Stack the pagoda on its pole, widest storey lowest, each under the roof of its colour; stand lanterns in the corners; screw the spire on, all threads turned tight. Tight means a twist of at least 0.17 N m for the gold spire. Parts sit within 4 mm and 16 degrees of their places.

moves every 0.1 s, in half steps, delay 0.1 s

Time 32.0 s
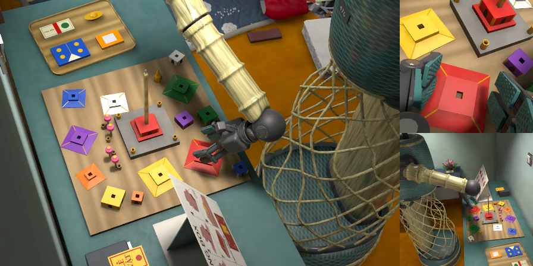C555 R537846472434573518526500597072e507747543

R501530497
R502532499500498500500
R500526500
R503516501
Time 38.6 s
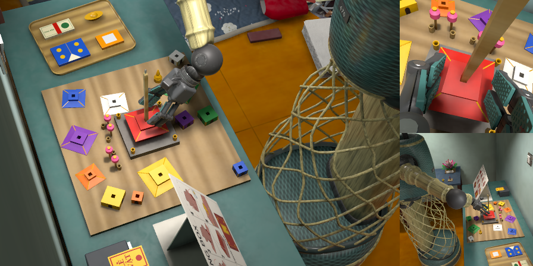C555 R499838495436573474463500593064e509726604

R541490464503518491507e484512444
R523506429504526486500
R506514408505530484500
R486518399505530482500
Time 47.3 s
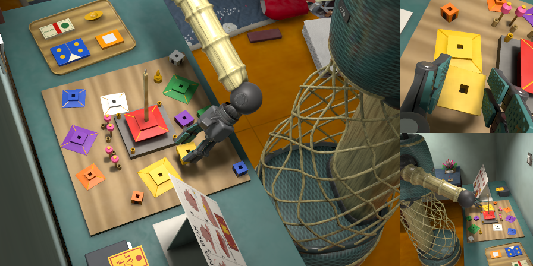C555 R524841467437573475463500593052e506745575

R473402515
R472404518
R471406520
R469406521
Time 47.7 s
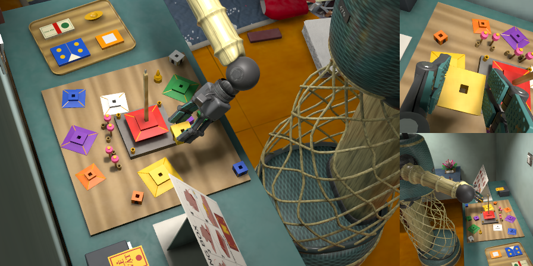C555 R518820470437573475463500593052e504730583

R465406522498500501500
R464408524
R464410526
R461412530
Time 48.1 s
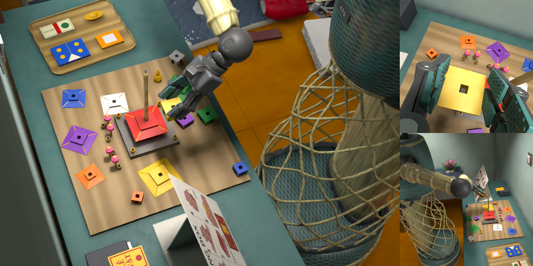C555 R511800476437573474463501593052e505714595

R457418535
R453428543
R453452549
R455476550
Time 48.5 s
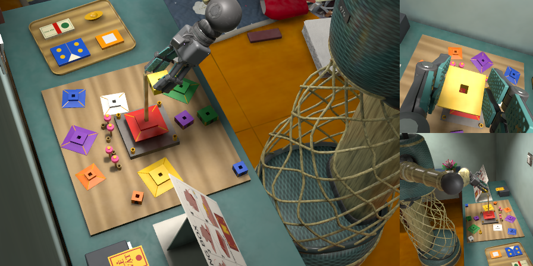C555 R502782484437573474462500593052e509699609

R466494538
R480504523
R493506511
hold
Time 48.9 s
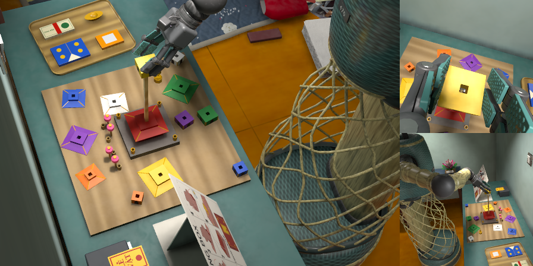C555 R494779492437573474462501593052e515696619

hold
hold
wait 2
R501498497
hold
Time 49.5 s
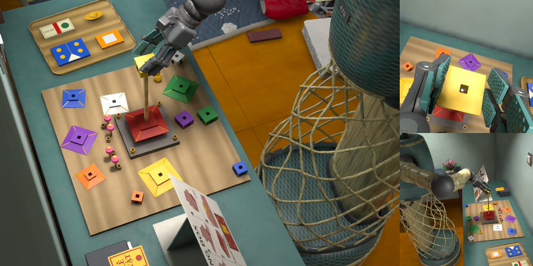C555 R494780492437573474463500593052e515697620

R499500498
hold
hold
R498508501
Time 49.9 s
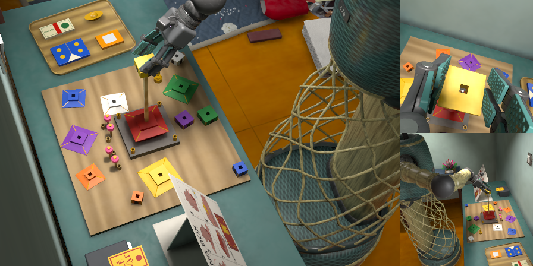C555 R494780492437573474463500593052e515697620

R494518500
R494524500
R498526501
R502528499
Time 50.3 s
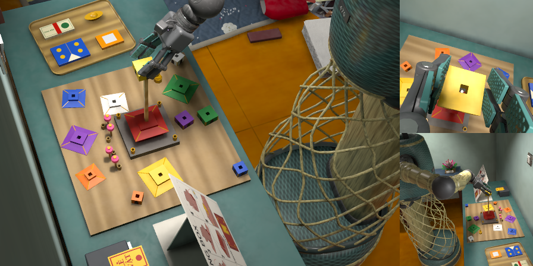C555 R493784492437573474463500593052e514699619

R502534499
R502554499
R500572500
R500586500
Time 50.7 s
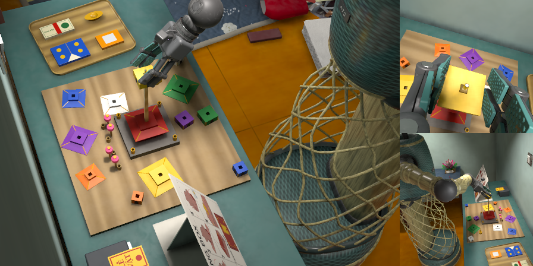C555 R493794492437573474463500593052e513704618

R502592499
R502596499
R502596499
R503596501
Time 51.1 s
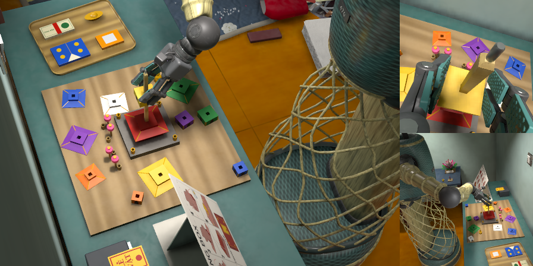C555 R493814492437573474463500593052e512716614

R501592502
R500582500
R500570500
R500550500
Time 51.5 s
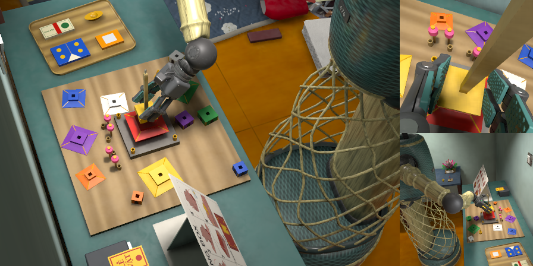C555 R493833492437573474463501593052e512729610

R502528499502500499510
R502510499
R500502500
R500500500
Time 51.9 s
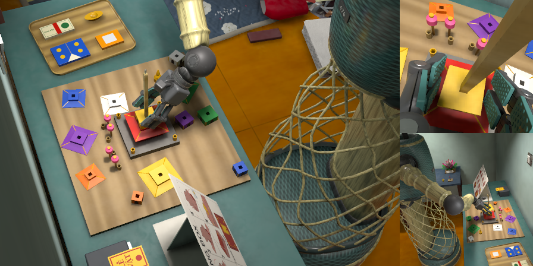C555 R493839492437573475463500593062e512734608

hold
hold
R512492504
R527482510
R541474516
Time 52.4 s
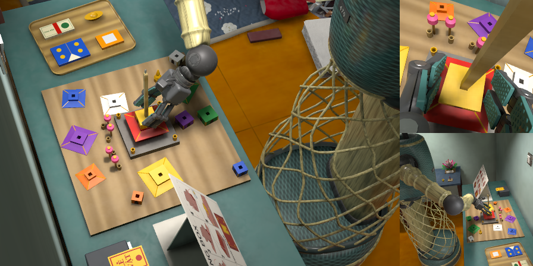C555 R495838493437573475463500593062e512734609

R552470517500498500500e511498526
R552476500500496500500
R546488479500494500505
R537502446500490500500
